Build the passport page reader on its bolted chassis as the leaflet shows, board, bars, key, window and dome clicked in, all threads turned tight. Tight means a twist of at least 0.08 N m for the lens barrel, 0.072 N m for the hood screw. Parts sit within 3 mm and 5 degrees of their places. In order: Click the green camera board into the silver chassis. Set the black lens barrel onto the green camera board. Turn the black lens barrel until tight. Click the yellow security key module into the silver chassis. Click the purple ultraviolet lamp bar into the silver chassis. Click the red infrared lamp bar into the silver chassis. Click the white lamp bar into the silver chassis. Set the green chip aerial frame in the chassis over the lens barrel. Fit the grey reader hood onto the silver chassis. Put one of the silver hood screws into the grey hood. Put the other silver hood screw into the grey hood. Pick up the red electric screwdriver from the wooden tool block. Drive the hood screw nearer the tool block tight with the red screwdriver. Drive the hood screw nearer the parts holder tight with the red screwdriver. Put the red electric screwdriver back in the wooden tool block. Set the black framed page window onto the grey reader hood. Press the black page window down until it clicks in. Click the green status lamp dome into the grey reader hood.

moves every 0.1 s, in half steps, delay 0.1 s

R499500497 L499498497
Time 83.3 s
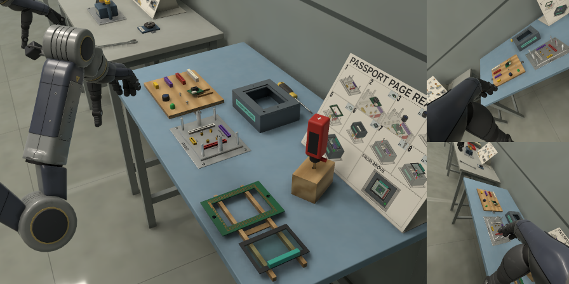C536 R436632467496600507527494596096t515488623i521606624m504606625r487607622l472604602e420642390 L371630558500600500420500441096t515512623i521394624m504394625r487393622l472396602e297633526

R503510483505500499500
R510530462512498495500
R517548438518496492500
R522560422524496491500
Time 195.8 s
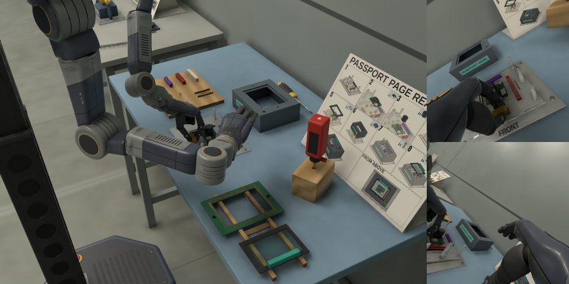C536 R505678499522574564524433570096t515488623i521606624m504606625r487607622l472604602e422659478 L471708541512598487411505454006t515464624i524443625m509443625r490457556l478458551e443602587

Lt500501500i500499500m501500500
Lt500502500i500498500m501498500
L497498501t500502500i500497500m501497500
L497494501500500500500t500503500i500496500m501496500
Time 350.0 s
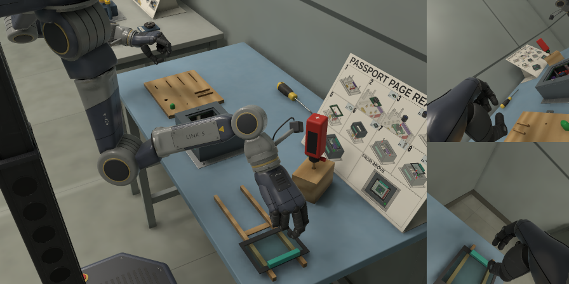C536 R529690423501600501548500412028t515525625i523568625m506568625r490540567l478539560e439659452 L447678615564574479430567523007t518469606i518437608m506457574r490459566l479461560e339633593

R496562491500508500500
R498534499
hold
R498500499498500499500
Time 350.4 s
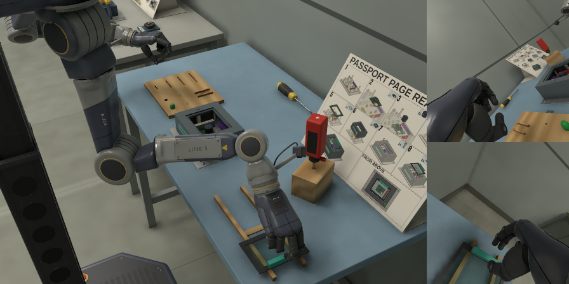C536 R528698422500600501545500410028t515525625i523568625m506568625r490540567l478539560e438659453 L448678615564574479429567523007t518469606i518437608m506457574r490459566l479461560e339633593

hold
hold
R498518499
R497536498
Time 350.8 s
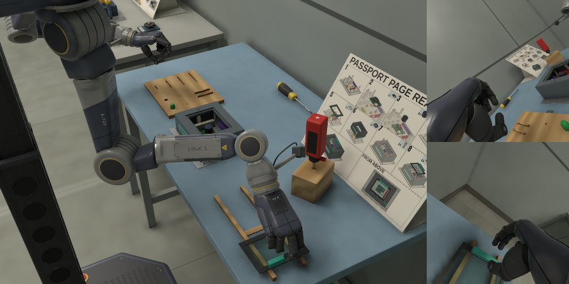C536 R528700422501600500545500410028t515525625i523568625m506568625r490540567l478539560e438659453 L447678615564574479430567523007t518469606i518437608m506457574r490459566l479461560e339633593

R497540498
R498534499500500500500
R498520499
hold
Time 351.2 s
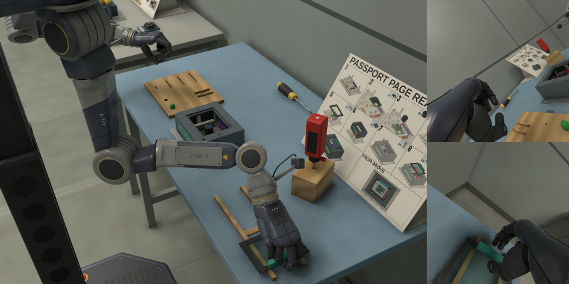C536 R528707422500600500545500410028t515525625i523568625m506568625r490540567l478539560e437659454 L448678615564574479429567523007t518469606i518437608m506457574r490459566l479461560e339633593

hold
Rt500505500i500497500m500495500
Rt500506500i500496500
Rt500506500m500495500
Rt500505500i500496501m500495500
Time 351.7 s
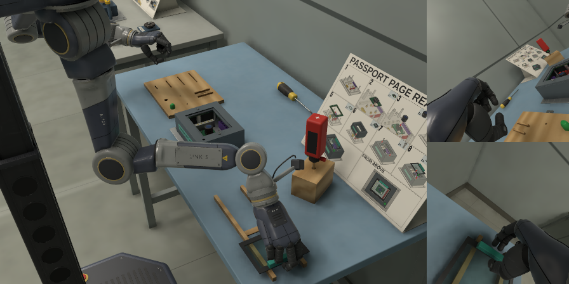C536 R528707421500600500545500410019t515530625i523565625m506564625r490540567l478539560e437659454 L447678615564574479429567523007t518469606i518437608m506457574r490459566l479461560e339633593

Rt500505500i500496501m500495500
Rt500505500i500495500m500494500
Rt500500499i500493500m500494500
Ri500493499m500499499
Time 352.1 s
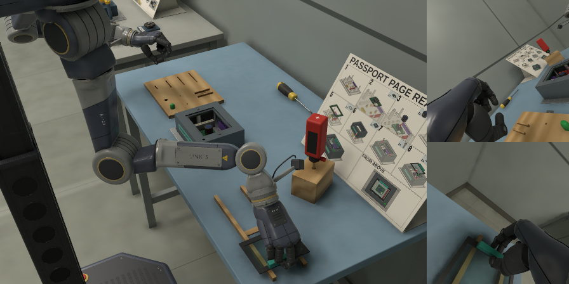C536 R528707422500600500545500410010t515534625i523560626m506559626r490540567l478539560e437659454 L447678615564574479430567523007t518469606i518437608m506457574r490459566l479461560e339633593

Ri500493500
Rt500508499i500498499m500496499r500500499l501500499
Rt501517495i499495497m500492497r500500497l501500498
Rt502525491i498491495m499489495l501500497
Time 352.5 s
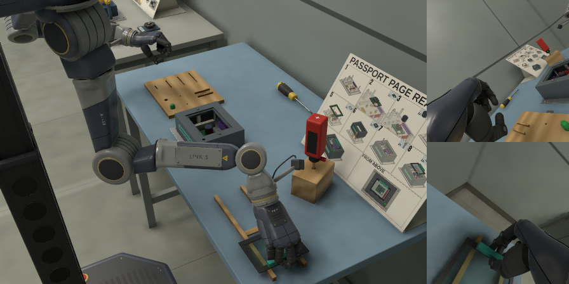C536 R528707421500600500544500410009t515533625i524556626m506556625r490540566l479539559e437659454 L448678615564574479429567523007t518469606i518437608m506457574r490459566l479461560e339633593

Rt503525490i497489495m499489494r500500497
Rr500500497l500500497
Rt503523491r500500497
R498490499r500500497l500500498
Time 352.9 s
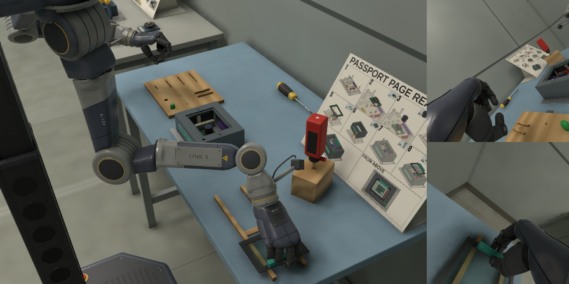C536 R528707421500600500545500410007t515535624i523556625m507556625r490540562l479539556e437659454 L448678615564574479429567523007t518469606i518437608m506457574r490459566l479461560e339633593

R499476502r500500497l501501498
R495454516500494500500
R489440535500486500500m499489495r500501497l500501498
R480452567500476500500
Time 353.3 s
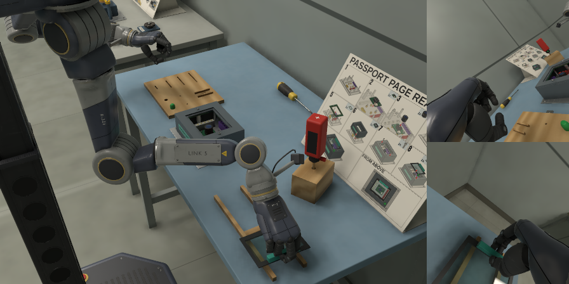C536 R527700424501600500547499412007t516534624i523556625m507555625r491540559l479540553e435659455 L448678615564574479429567523007t518469606i518437608m506457574r490459566l479461560e339633593

R475472592502468501500
R471486601502466501500t502524491r499501499l500501499
R472488604500464500500
R471488601500464500500
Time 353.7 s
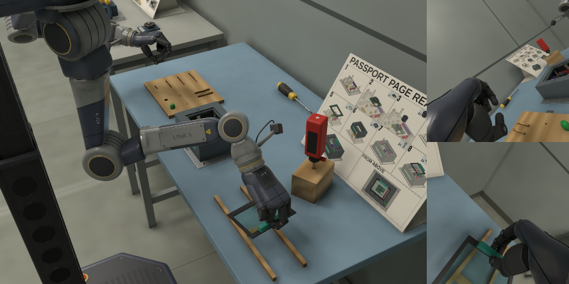C536 R522694444500600500566500425007t516534624i523556625m507555625r490542557l479541552e425660460 L447678615564574479430567523007t518469606i518437608m506457574r490459566l479461560e339633593

R471488601502464501500i499490496r500501499
R471488601502464501500
R471488601500464500500
R471488601500464500500
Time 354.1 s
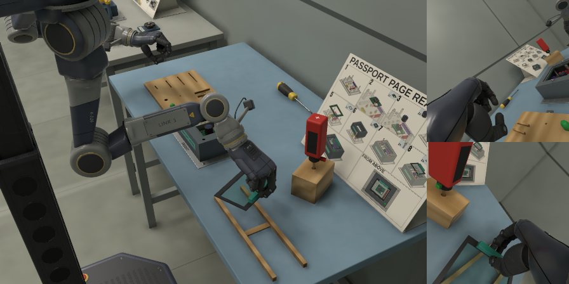C536 R516692466500600500584500446007t516534624i524556625m507556625r490542556l478542551e418659461 L447678615564574479429567523007t518469606i518437608m506457574r490459566l479461560e339633593

R471488601502464501500
R471490601502464501500
R474488601503464499500
R474486601502464501500
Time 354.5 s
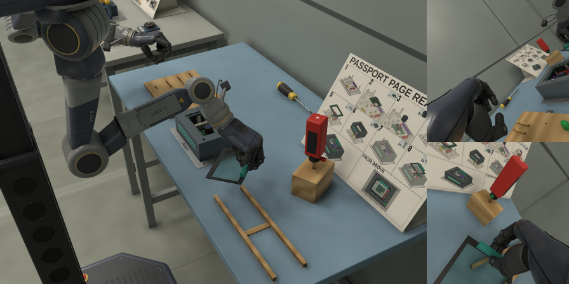C536 R510689489500600499596499471007t516534624i524556625m507556625r490542556l478542551e418659459 L447678615564574479430567523007t518469606i518437608m506457574r490459566l479461560e339633593

R472486600502464501500
R472488600502464501500m498488494
R471488601502464501500
R471488601500464500500e572500491
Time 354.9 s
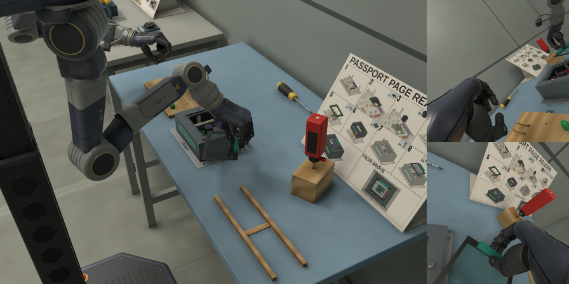C536 R504687512500600500600500498007t515534624i524556625m506556625r490542556l478542551e427660457 L447678615564574479430567523007t518469606i518437608m506457574r490459566l479461560e339633593

R471488601502464501500
R473488598502466501500
R472486600502464501500
R472492600502464501500
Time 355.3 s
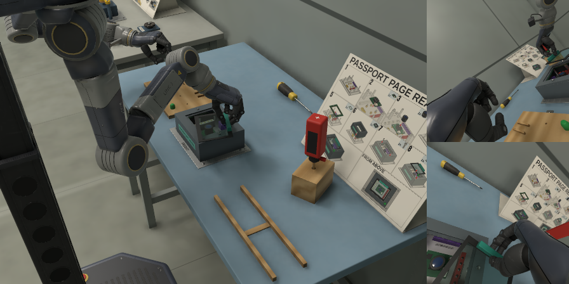C536 R497684534500600500597500525007t515534624i524556625m506555625r490542556l478542551e447658458 L447678615564574479429567523007t518469606i518437608m506457574r490459566l479461560e339633593

R474500593502466501500
R483520562502478501500
R493538528503490499500
R497528505503496499500
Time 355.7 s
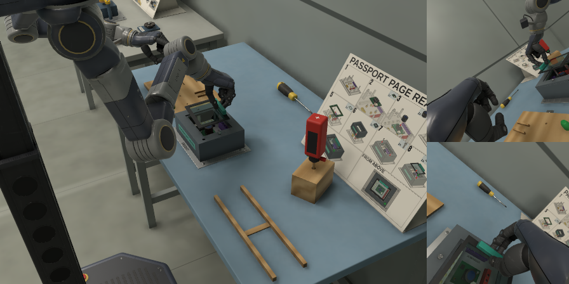C536 R493687551500600499590500544007t515534624i524556625m506555625r490542556l478542551e455655464 L447678616564574479429567523007t518469606i518437608m506457574r490459566l479461560e339633593

R498508496
R500500496
hold
hold
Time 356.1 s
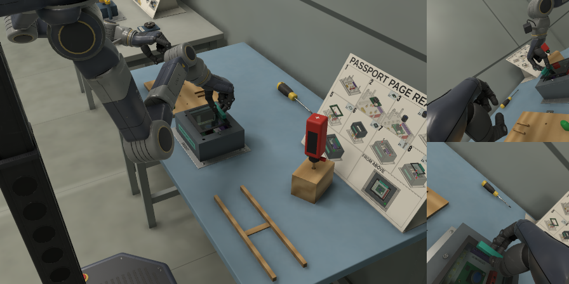C536 R493690552500600500589500545007t515534625i524556625m506555625r490542556l478542551e454655463 L447678615564574479430567523007t518469606i518437608m506457574r490459566l479461560e339633593

R503500499498498503500
R504500498497496505500
R504500498497496505500
R504502498497496505500
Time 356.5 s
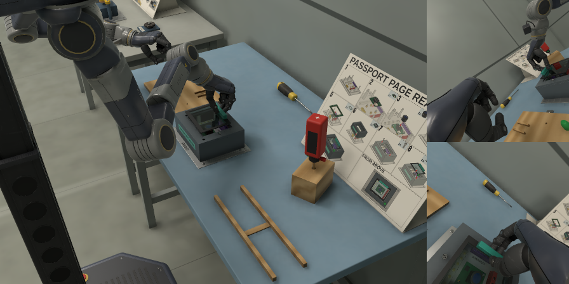C536 R493690552498600499589503546007t515534625i524556625m506555625r490542556l478542551e456655464 L447678615564574479430567523007t518469606i518437608m506457574r490459566l479461560e339633593

R501500498498496503500
Re512496500
R499498497
hold
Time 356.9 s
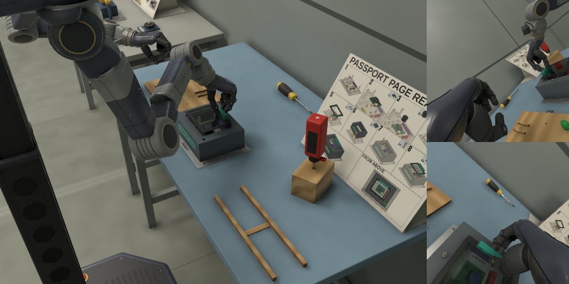C536 R494691552496600497587505548007t515534625i524556625m506555625r490542556l478542551e458654464 L447678615564574479430567523007t518469606i518437608m506457574r490459566l479461560e339633593

hold
hold
hold
R500500496
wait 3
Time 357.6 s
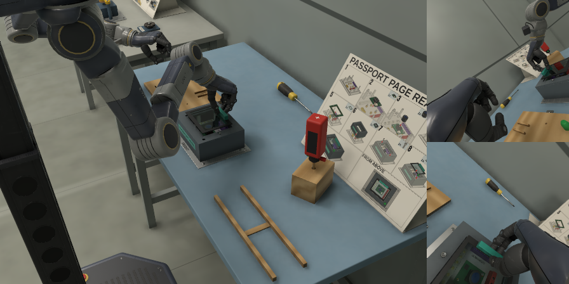C536 R494691552496600497587505548007t515534625i524556625m506555625r490542556l478542551e458654464 L447678615564574479430567523007t518469606i518437608m506457574r490459566l479461560e339633593

R499500497
R499502497499500502500
R499506497
R499506497
R498506496
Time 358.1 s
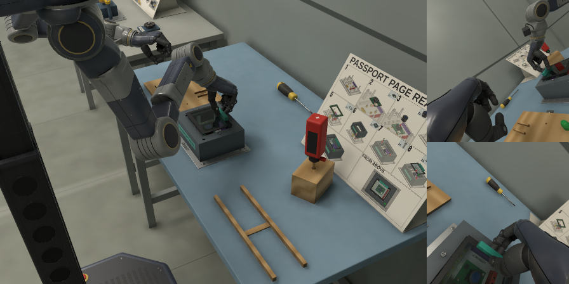C536 R494692552495600497587506548007t515534625i524556625m506555625r490542556l478542551e458654464 L447678615564574479430567523007t518469606i518437608m506457574r490459566l479461560e339633593

R498506496
R499508497
R499508497t501524491i497491497m500487493
R499506497
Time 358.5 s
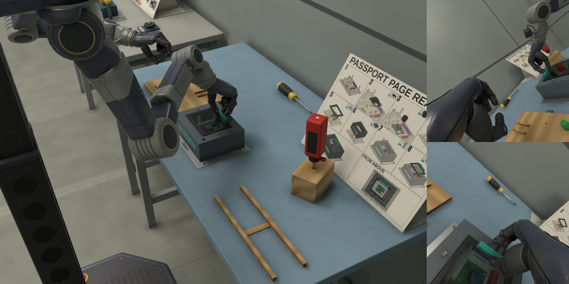C536 R494694552495600497587506548007t516534625i524556625m507555625r490542556l478542551e457654464 L447678615564574479430567523007t518469606i518437608m506457574r490459566l479461560e339633593

hold
R499498497i499491497m497489494
hold
hold
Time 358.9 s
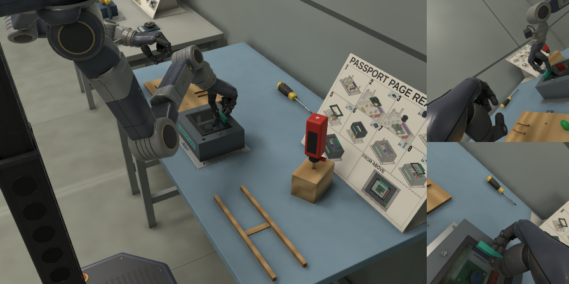C536 R494694552495600497587506548007t516534625i524556626m507555625r490542556l478542551e457654464 L447678615564574479430567523007t518469606i518437608m506457574r490459566l479461560e339633593

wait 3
Rt500514495i499495498m499493496
Rt500501500i500499500m500499500
Rt500499500i500501500m500501500
Rt500498500i500503500m500502500
R498500496t500497500i500504500m500504500
Rt500494500i500508500m500508500r500499502l500499501
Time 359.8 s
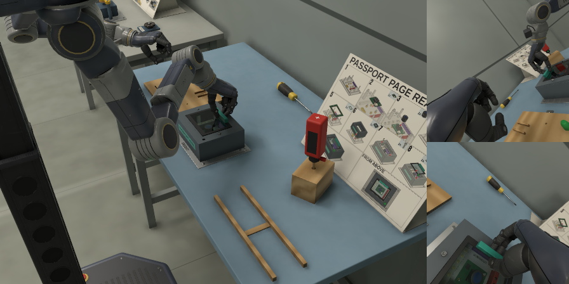C536 R494694551495600497587506548013t516531625i524559626m506558625r490542556l478542551e457654464 L447678615564574479430567523007t518469606i518437608m506457574r490459566l479461560e339633593

Rt500496500r500499504
Rt500499499l500498505
Rm500502500r500499506l500500504
Rl500499503
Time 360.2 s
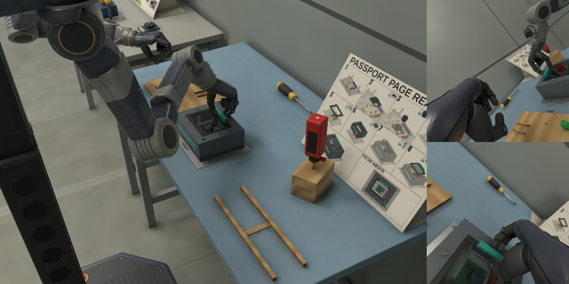C536 R494694551495600497587506548022t516528624i524566626m506565625r490541561l478540555e457655464 L447678615564574479430567523007t518469606i518437608m506457574r490459566l479461560e339633593

R499490497r500499505l500500502
R499470497r500500502
R499464497r500500502l501500502
hold
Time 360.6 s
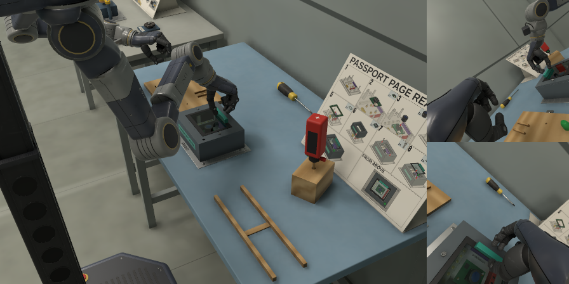C536 R494689551495600497587506548022t516528624i524566626m506565625r490540565l478540558e458654464 L447678615564574479430567523007t518469606i518437608m506457574r490459566l479461560e339633593

R499494497
Rl500500501
hold
R494496494503500495500t499504500i500494499m500495500
R483492490509500484500
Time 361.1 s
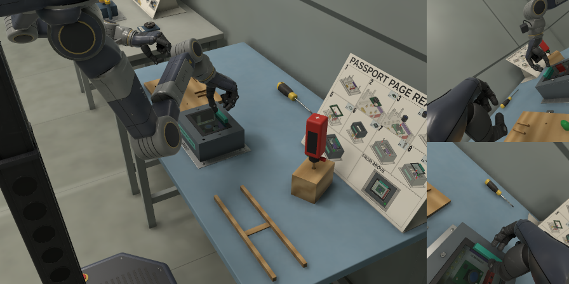C536 R494689551496600497587505548022t516528624i524566626m506565625r490540566l479539559e457654464 L447678615564574479430567523007t518469606i518437608m506457574r490459566l479461560e339633593

R471486486514500471500
R464484479519500463500t500501500i499499500m500499500
R459488479522500462500
R462498485522500466500t501503499i499499500m500498499
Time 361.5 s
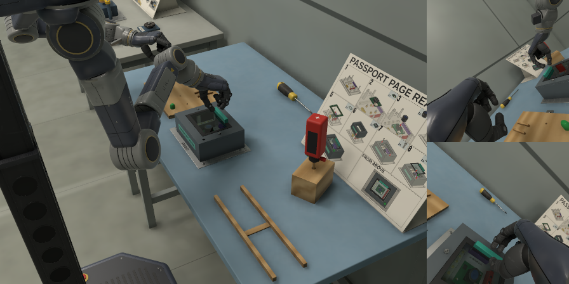C536 R489686549517598509586481547014t515532624i524560625m506561625r490540566l478540559e432660456 L447678615564574479430567523007t518469606i518437608m506457574r490459566l479461560e339633593

R469512486518502469500t501511497i499495499m499494498r500500497l501500498
R476526486512500475500t500501500i501500500m500499500r500500499l500499500
R484540491505498487500t500505499i500497499m500497499r500500499l500500499
R494536494t499495502i501503501m500503501r500500502l500500501
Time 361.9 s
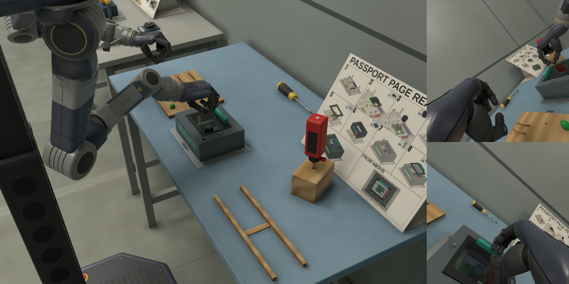C536 R483689547536591520580459544006t515537623i523558625m506558624r490540565l479539558e406656455 L447678616564574479430567523007t518469606i518437608m506457574r490459566l479461560e339633593

R498520496501500498500m500503501r500500501
hold
Rl500500501
hold
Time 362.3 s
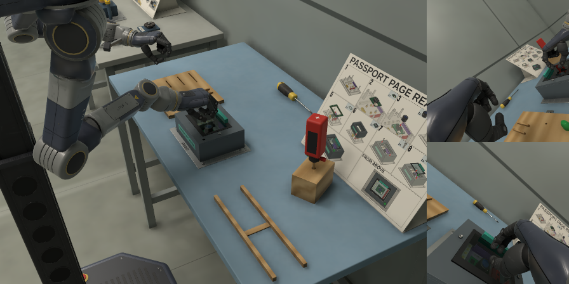C536 R483693547537591520579458544011t515535624i524560625m506560625r490540566l479539559e405656455 L448678615564574479429567523007t518469606i518437608m506457574r490459566l479461560e339633593

R499500497
R502506497t501498500
R502510497
R502512497
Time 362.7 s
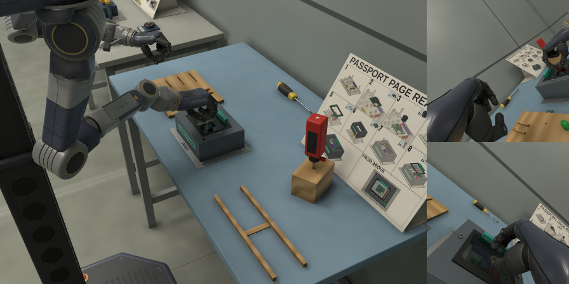C536 R483693547537591520579458544011t515535624i524560625m506560625r490540566l478539560e405656455 L447678615564574479430567523007t518469606i518437608m506457574r490459566l479461560e339633593

R501516498
R501518498t500496502
R504522498t501495502
R505524499t501493503
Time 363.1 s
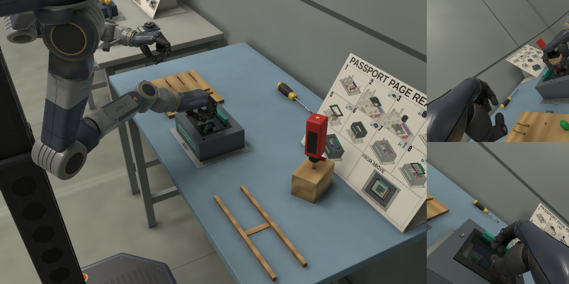C536 R482693547537590521579457544008t514538623i524560625m506560625r490540566l478539560e405656455 L447677615564574479430567523007t518469606i518437608m506457574r490459566l479461560e339633593

R507528500t502491503
R508530498t502489503
R507500500t503488504
R509500501t503486504
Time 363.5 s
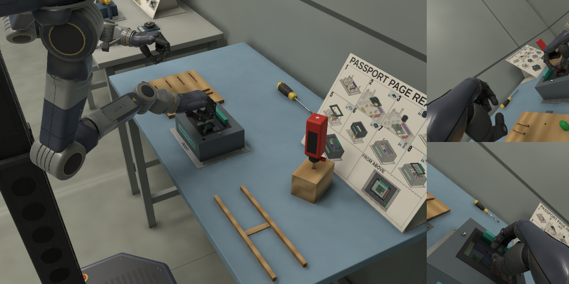C536 R481694546537590521579457544005t515541622i524560625m506560625r490540566l478539560e405656455 L447677615564574479430567523007t518469606i518437608m506457574r490459566l479461560e339633593

Rt501486503
hold
Rt501491502
hold
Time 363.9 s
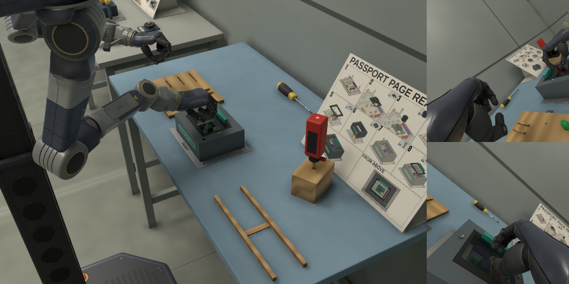C536 R482693547537591521579458544012t516533625i524560625m506560625r490540566l478539560e406656455 L447678615564574479430567523007t518469606i518437608m506457574r490459566l479461560e339633593

R504504498
R504494498
R502480497t500491501
R499466497t499494500
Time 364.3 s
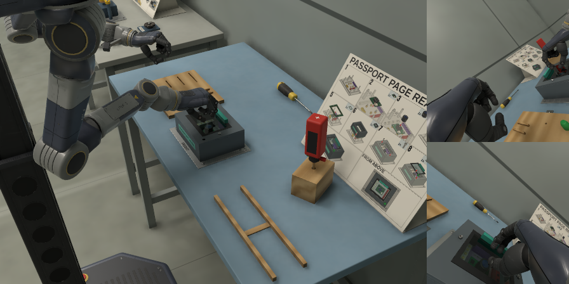C536 R483692547537591520579458544018t516528626i524560625m506560625r490540566l478539560e406656455 L447678615564574479430567523007t518469606i518437608m506457574r490459566l479461560e339633593

R498468496t499504499
R498482496t499508498
hold
Rt500504499
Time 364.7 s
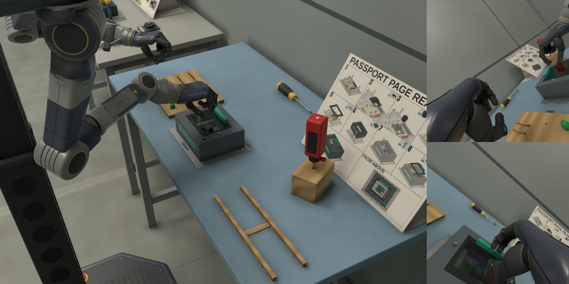C536 R483687547537591520579458544015t515530625i524560625m506560625r490540566l478539560e406656455 L447677615564574479430567523007t518469606i518437608m506457574r490459566l479461560e339633593

R501500498
R501498498t500501500
R505494503503498499500
R514486512507496495500e510504506
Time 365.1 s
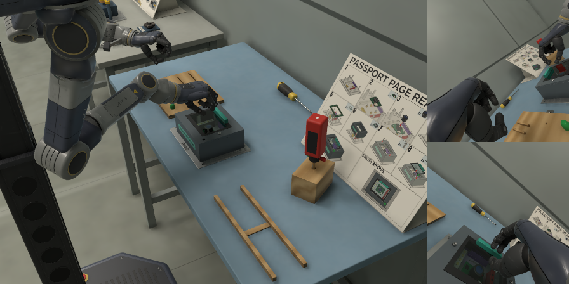C536 R483686547537591520579458544013t515533624i524560625m506560625r490540566l478539560e407656455 L447678615564574479430567523007t518469606i518437608m506457574r490459566l479461560e339633593

R526478522511494493500e520506509
R535468532513490489500e533508510
R543458537517486487500e544510507
R550452538518484485500e554512506
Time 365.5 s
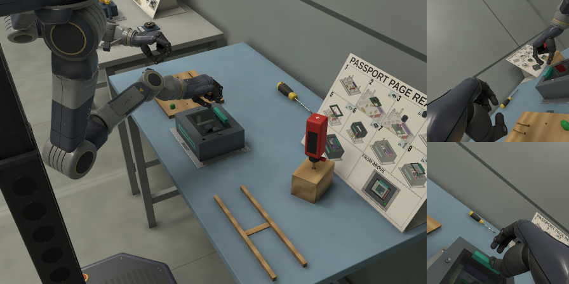C536 R489681554541586530574449545012t515533624i524560625m506560625r490540566l478539560e414658457 L447678615564574479430567523007t518469606i518437608m506457574r490459566l479461560e339633593

R553446536520480482500e563510502
R556442530519476479500e570508494
R558444524518474476500e575504486
R558450511517474475500e580498477
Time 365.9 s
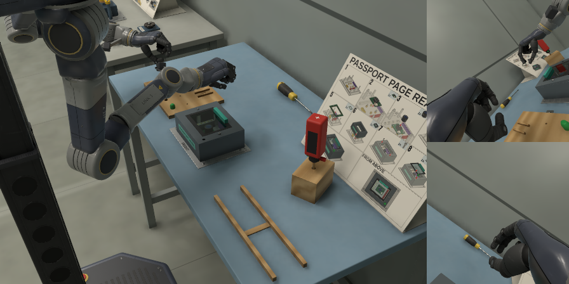C536 R502669562546574548558433547012t515533624i524560625m506560625r490540566l478539560e429660456 L447678615564574479430567523007t518469606i518437608m506457574r490459566l479461560e339633593

R555458493511472476500e581490464
R550470478508472479500e579482451
R546484460505472480500
R541500441498472483500
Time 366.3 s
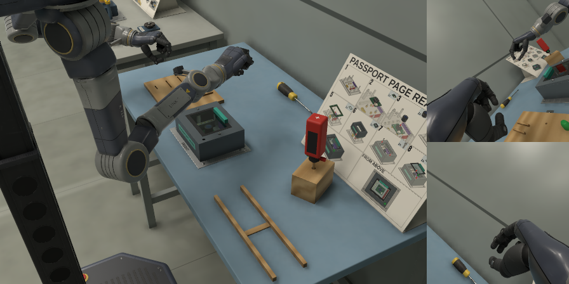C536 R514661561546562563535422552012t515533624i524560626m506560625r490540566l478539560e446656445 L447678615564574479429567523007t518469606i518437608m506457574r490459566l479461560e339633593

R539512421496474486500
R533524403493476492500e545450410
R526532388490478497500e537440404
R519536372490482501500e523436405
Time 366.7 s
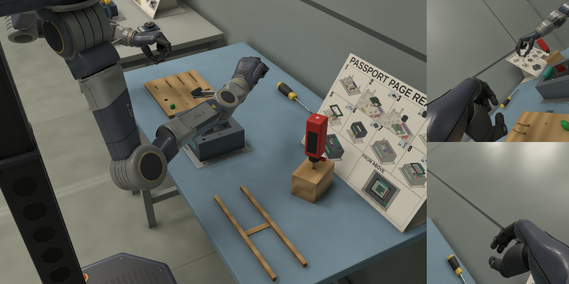C536 R521664544539561569517422560012t515533624i524560626m506560625r490540566l478539560e456646426 L447678615564574479430567523007t518469606i518437608m506457574r490459566l479461560e339633593

R510538363490486506500e506434409
R502536358491490508500e495432416
R494532358491492511500e488432426
R489526364491494511500e483436434
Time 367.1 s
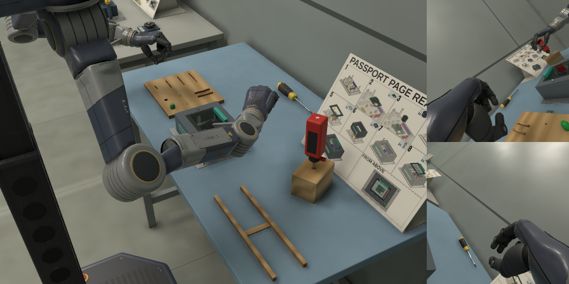C536 R523673514530567568515427566012t515533624i524560626m506560625r490540566l478539560e454632408 L448677615564574479430567523007t518469606i518437608m506457574r490459566l479461560e339632593

R483520374493498512500e479440444
R479514388494500510500e478446455
R479508405495500509500e479454465
R481506424497500510500e483464474
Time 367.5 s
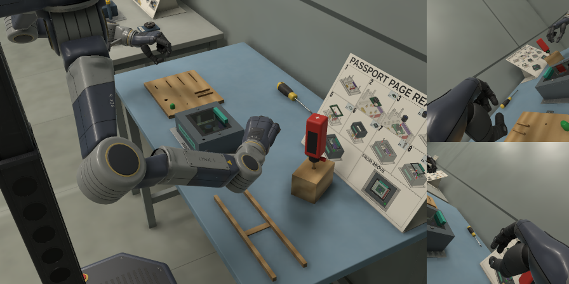C536 R519677487524572565520431570012t515533624i524560626m506560625r490540566l478539560e448620397 L448677615564574479430567523007t518469606i518437608m506457574r490459566l479461560e339633593

R484504444498502508500e487474483
R490500466e490482490
R495498485
R498500496
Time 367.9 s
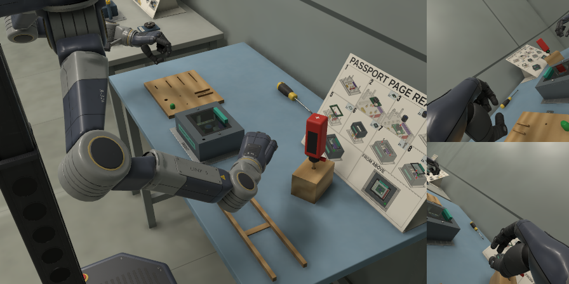C536 R517677476521574564523433570012t515533624i524560626m506560625r490540566l478539560e446616395 L448677615564574479430567523007t518469606i518437608m506457574r490459566l479461560e339632593

hold
hold
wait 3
R497498501
hold
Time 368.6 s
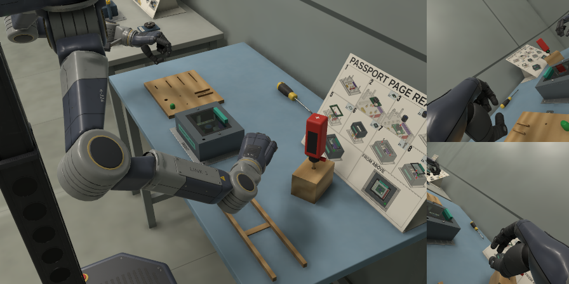C536 R516678476521574563523433571012t515533624i524560626m506560625r490540566l478539560e446616395 L448678615564574479429567523007t518469606i518437608m506457574r490459566l479461560e339633593

R497498501
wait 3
Lt500504505i499495507m500500505
Lt500516515i498482516m499494525
Lt500529517i501468516m498470544
